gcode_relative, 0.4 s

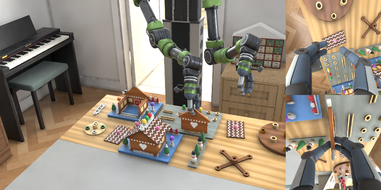R 587 278 133, 0 14 -99, -100 0 0, 2, tips 0 -11 145, 12 9 146, -12 9 146. L 449 490 204, 17 12 -98, 95 -29 12, 30, tips 0 24 145, 12 -23 146, -12 -24 147. Base. Camera 1863 635 951, -79 -39 -48, -41 91 -7

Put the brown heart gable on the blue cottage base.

T1 G91 G1 X-3.0 Y-65.1 Z52.9 A-1.3 B0.9 C-0.1 S0.0
T2 G91 G1 X0.0 Y0.0 Z0.0 A0.0 B0.0 C0.0 S30.4
